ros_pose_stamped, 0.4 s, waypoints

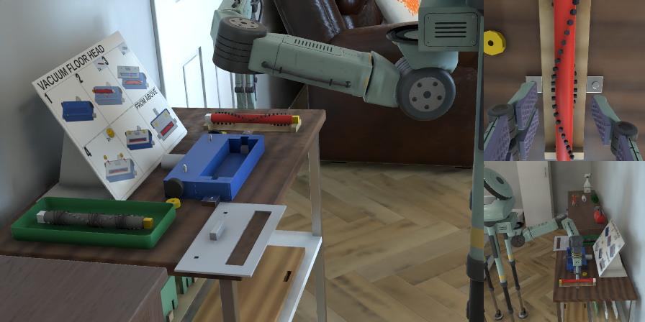R 661 -295 78, 0 0 -100, 0 -100 0, 52. Base. Camera 123 1524 696, 28 -88 -38, -96 -27 -8
pose: {position: {x: 0.6611, y: -0.2953, z: 0.0776}, orientation: {x: -1.000, y: 0.001, z: 0.000, w: 0.001}}
gripper: {position: 0.0517}
base: {forward: 0.0000, left: 0.0000, turn_left: 0.000}

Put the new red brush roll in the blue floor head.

pose: {position: {x: 0.6614, y: -0.2953, z: 0.0348}, orientation: {x: -1.000, y: 0.001, z: -0.001, w: 0.001}}
base: {forward: 0.0000, left: -0.0001, turn_left: 0.000}
